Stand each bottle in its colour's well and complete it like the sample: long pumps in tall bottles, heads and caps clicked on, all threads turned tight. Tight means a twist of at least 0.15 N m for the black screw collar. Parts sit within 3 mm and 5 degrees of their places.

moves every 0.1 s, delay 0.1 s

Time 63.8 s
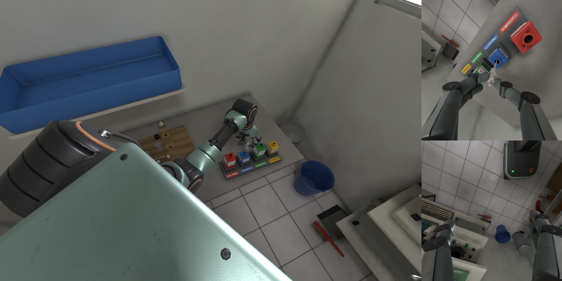C555 R630628230500600500423500564126t500425646i512574647m488574647e613569152 L544671366523597508413517545010t500510645i512489645m488477647e480623301 E540555

L498517500
L499517500
L499515500
L498514499
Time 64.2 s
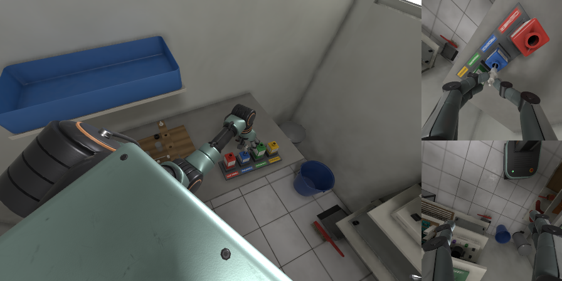C555 R630628230500600500423500564126t500425646i512574647m488574647e613569152 L544678367523597508413517545010t500510645i512489645m488477647e479624301 E540555

L498512499
L498512500
L499511500
L499510500
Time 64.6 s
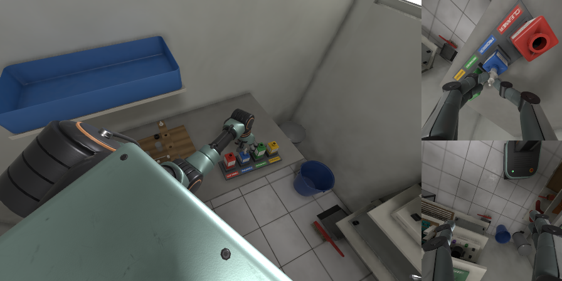C555 R630628230500600500423500564126t500425646i512574647m488574647e613569152 L544685367523597508413517545010t500510645i512489645m488477647e479624301 E540555

L499507500
L499505500
hold
hold
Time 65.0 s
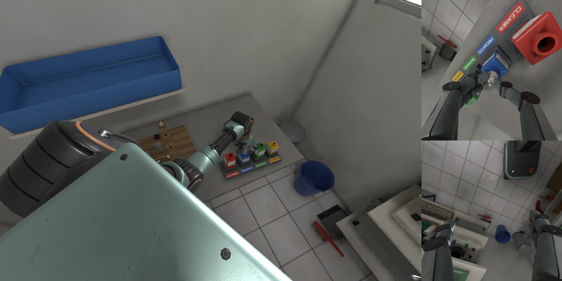C555 R630628230500600500423500564126t500425646i512574647m488574647e613569152 L544688367523597508413517545010t500510645i512489645m488477647e480623301 E540555

hold
hold
L498499500500501500500t500500501i500506498
Lt500500501i500502499
Lt500500499i500499500m500499500
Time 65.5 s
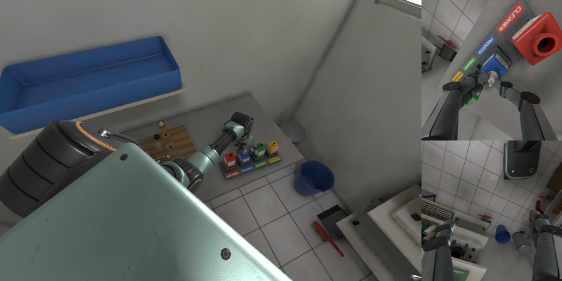C555 R630628230500600500423500564126t500425646i512574647m488574647e613569152 L544688367523597508413517546012t500512646i512489645m488477647e480623301 E540555

L498497499t500501499i500497500m500497500
L496488499t500503499i500496500m500496500
L492479498500499500500t500504500i500496500m500495500
L486479498496499499500t500513500i500489501m500492500
